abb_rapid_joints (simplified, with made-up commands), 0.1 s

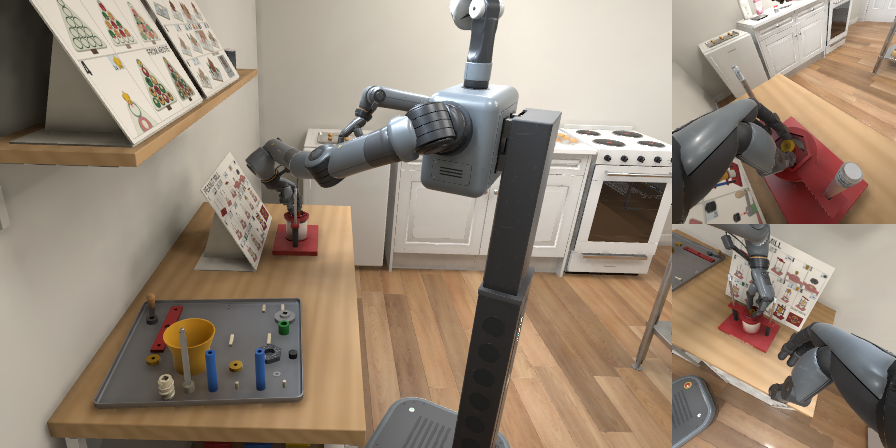R joints 24 72 -20 116 89 -73 13, 513 -256 273, -32 13 -94, 83 51 -21, 40, tips 17 18 124, 26 75 125, 6 75 124, -15 75 121. L joints 60 15 -46 47 88 -76 -41, 603 -8 119, -37 1 -93, -21 97 9, 5, tips 17 -32 123, 25 -62 125, 6 -45 63, -14 -43 56. Torso joints 838. Base. Camera -257 1271 739, 44 -81 -40, -87 -49 3
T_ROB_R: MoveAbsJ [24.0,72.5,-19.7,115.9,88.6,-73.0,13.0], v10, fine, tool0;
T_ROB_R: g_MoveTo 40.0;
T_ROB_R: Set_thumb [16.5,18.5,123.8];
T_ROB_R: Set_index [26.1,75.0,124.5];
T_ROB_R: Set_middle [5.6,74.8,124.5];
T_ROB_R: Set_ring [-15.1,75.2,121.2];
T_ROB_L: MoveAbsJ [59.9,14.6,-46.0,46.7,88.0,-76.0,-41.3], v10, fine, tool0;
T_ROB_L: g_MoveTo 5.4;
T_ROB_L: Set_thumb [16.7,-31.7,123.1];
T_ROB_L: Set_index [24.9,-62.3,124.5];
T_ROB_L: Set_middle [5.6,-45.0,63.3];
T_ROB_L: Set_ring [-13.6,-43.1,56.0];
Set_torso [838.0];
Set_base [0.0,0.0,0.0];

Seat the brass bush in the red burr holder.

T_ROB_R: MoveAbsJ [24.1,72.4,-19.8,115.9,88.5,-73.1,13.0], v10, fine, tool0;
T_ROB_R: g_MoveTo 39.9;
T_ROB_R: Set_thumb [16.6,18.2,123.9];
T_ROB_R: Set_index [26.0,75.5,124.7];
T_ROB_R: Set_middle [5.6,74.5,124.2];
T_ROB_R: Set_ring [-15.5,75.5,121.2];
T_ROB_L: MoveAbsJ [59.9,14.5,-46.1,46.2,87.9,-75.9,-41.6], v20, fine, tool0;
T_ROB_L: g_MoveTo 0.0;
T_ROB_L: Set_thumb [19.3,-43.0,119.5];
T_ROB_L: Set_index [24.0,-51.7,120.7];
T_ROB_L: Set_middle [5.6,-45.0,63.2];
T_ROB_L: Set_ring [-13.5,-43.2,55.9];
